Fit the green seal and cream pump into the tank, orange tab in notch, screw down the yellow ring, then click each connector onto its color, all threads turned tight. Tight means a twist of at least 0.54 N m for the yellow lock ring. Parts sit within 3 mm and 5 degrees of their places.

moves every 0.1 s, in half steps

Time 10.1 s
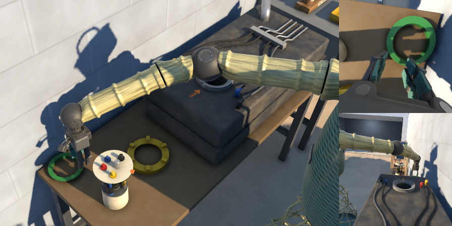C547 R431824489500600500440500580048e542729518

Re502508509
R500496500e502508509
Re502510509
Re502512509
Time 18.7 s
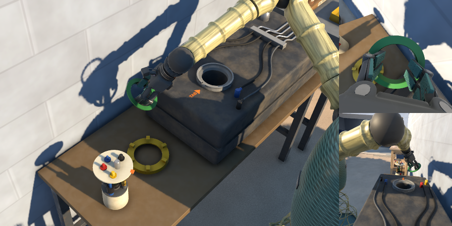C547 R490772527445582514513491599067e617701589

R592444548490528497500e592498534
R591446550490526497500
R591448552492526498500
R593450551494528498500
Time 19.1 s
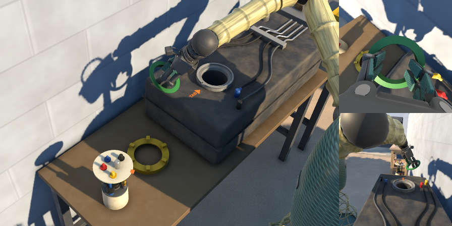C547 R508761537448583518530498595067e638701597

R595452552492528493500
R597456552490526484500
R597462552485524475500
R599468553478524462500e557520511
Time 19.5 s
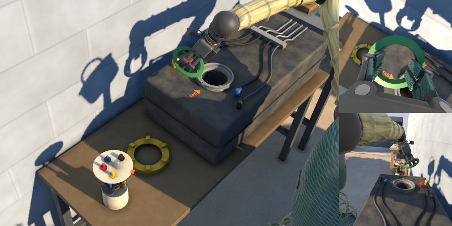C547 R532751550459589521550503586067e658704601

R602476551474522455500
R600490551472520454500
R587510545475518459500
R567534533480514469500
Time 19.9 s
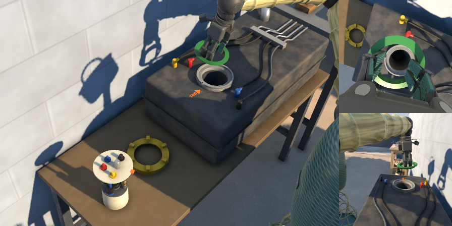C547 R551748559486599508562502578067e669711603

R542552521487510480500
R520558510493508488500
R508550502498506493500
R502528499
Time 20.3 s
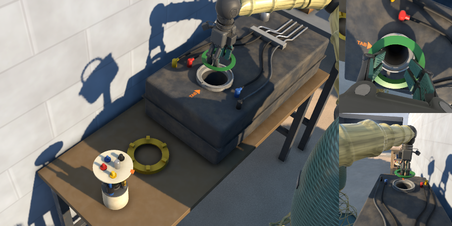C547 R559761563499600500568500573067e672716604

R501512498
hold
hold
hold
hold
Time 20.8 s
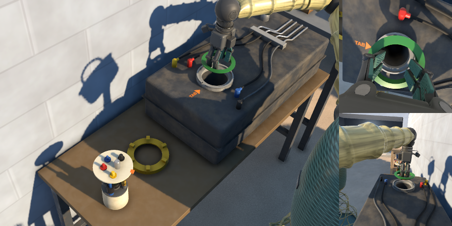C547 R560763563500600500569500573067e672717604

R499506498
R498518499
R496540499
R494558498
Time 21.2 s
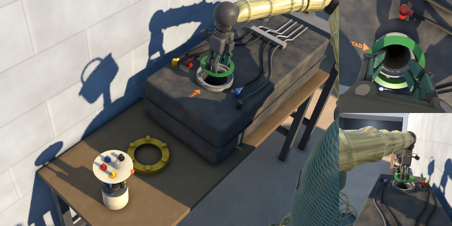C547 R559769563500600500569500573067e671718605

R496558499
R499550498
R499538498
R501528498
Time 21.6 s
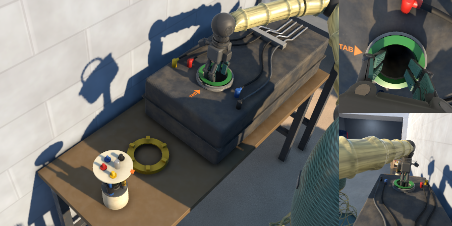C547 R558780563500600500569500573067e671720605

R501520498
R501512498
hold
R500504500
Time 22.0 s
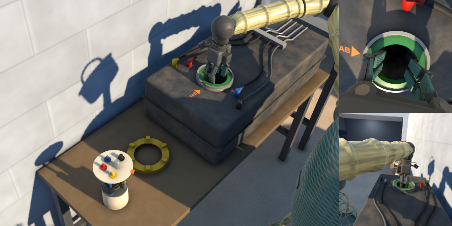C547 R558782563500600500569500573067e671721605

hold
hold
R500504500498500499490
R500502500498500499490
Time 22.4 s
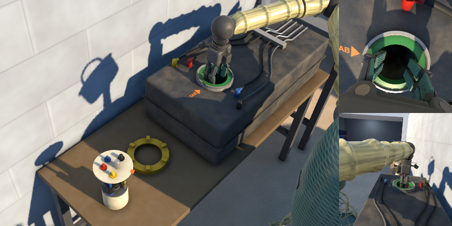C547 R558782563500600499569501573058e671721605

R500502500500500500490
R499498498502500501491
hold
hold
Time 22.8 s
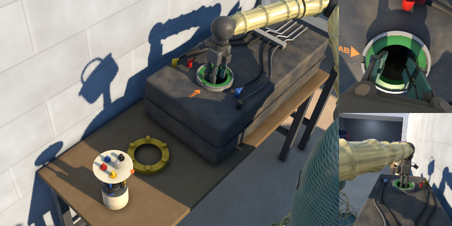C547 R558782563500600500569500573050e671721605

R500496500
R500490500
R499478498
R498466493500498500500
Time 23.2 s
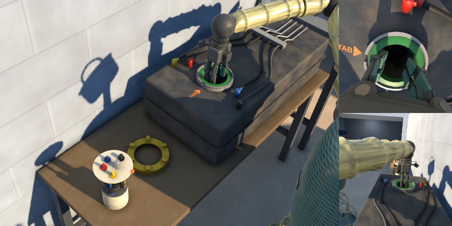C547 R558779563500600500568500573050e671720605

R485460479501490502500e484484497
R466464459506482508500e464474495
R446472436515474519500e450464491
R432474419524466532500e447458488
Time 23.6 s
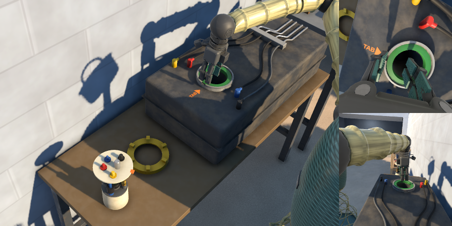C547 R549772553489599507556500583050e664715604

R427474409528460540500e444458485
R422478406530454545500e442462485
R419480402528450540503e434464482
R421482403525448528500e421462476
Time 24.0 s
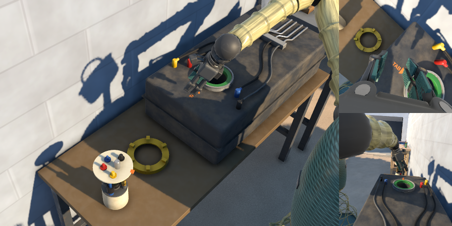C547 R532767532457589518525493597054e650705600

R421484401522448517500e409458469
R421486401517446505500e403458462
R423488402517446499500e401460456
R423490402519446499500e400464451
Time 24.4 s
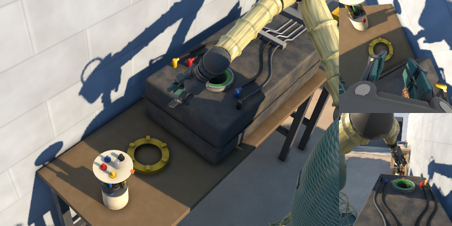C547 R516764511449585512486478597053e629696592

R423490402519446499500e403470448
R421490401521444500500e404472444
R421492401520446498500e404476438
R421494401517448491500e402480431
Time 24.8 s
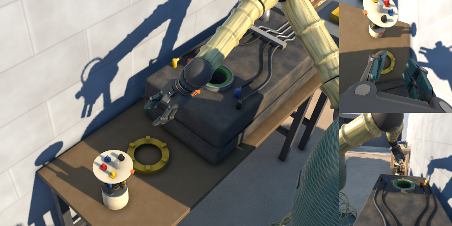C547 R499762489448585504449466579053e607689579

R423496402517448478500e393488420
R424498404515450463500e381500408
R426500405512454452500e373512395
R430504408509458448500
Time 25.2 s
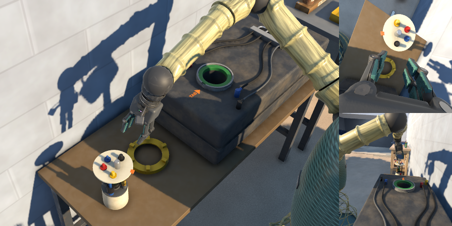C547 R482762468476597499416480551053e582688559

R436506414506462454503
R444510423504468466500
R454516436502476478500
R472528460503484490500
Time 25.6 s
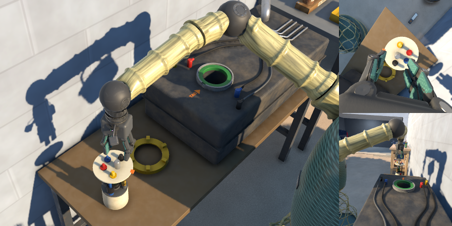C547 R471765453501600499405501531056e560696536

R486532483
R495522494499498502500
R500512500
R500506500
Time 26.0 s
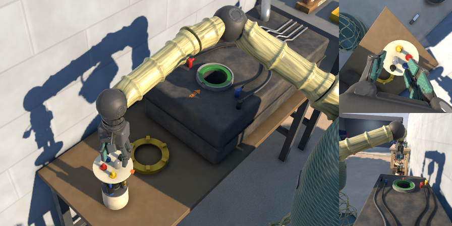C547 R470770452501600499404501529056e557699533

hold
R501500502
hold
hold
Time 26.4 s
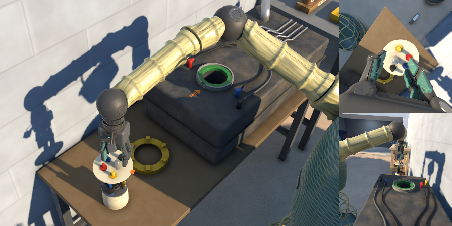C547 R470770452500600499404500529056e558699533

hold
R499504502500500500491
R500510506500500500477
R502522509
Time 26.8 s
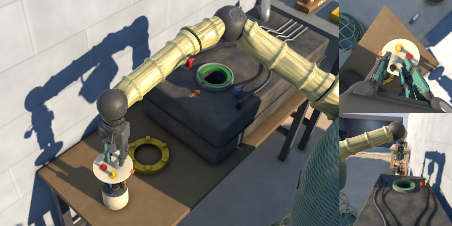C547 R470771453500600499404501529033e558700534

R500534506
R501540502
R500536500
R500524500
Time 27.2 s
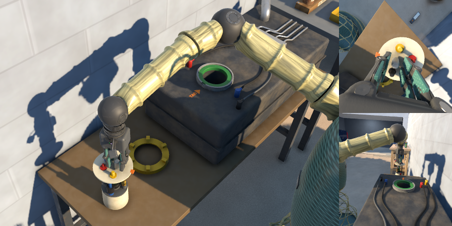C547 R470779454500600499404501529033e557703535

R501516498
hold
hold
R500498500502500501467
